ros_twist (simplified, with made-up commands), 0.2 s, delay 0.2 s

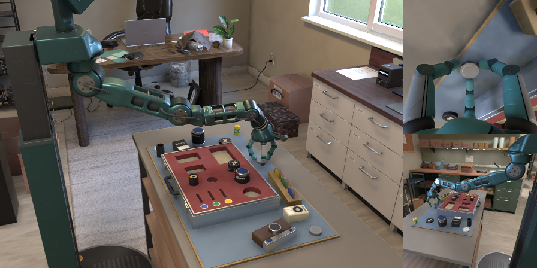R 712 -123 25, 0 0 -100, -99 -15 0, 45, tips 0 -32 152, 26 15 152, -27 15 152. Base. Camera 15 -1437 885, 28 85 -45, 95 -32 -1

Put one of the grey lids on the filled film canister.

twist: {linear: {x: 0.000, y: 0.000, z: 0.000}, angular: {x: 0.00, y: 0.00, z: 0.00}}
gripper: {position: 0.050}
thumb: {thumb_x: 0.000, thumb_y: 0.013, thumb_z: 0.000}
index: {index_x: -0.011, index_y: -0.006, index_z: 0.000}
middle: {middle_x: 0.012, middle_y: -0.006, middle_z: 0.001}
cmd_vel: {linear: {x: 0.000, y: 0.000}, angular: {z: 0.00}}
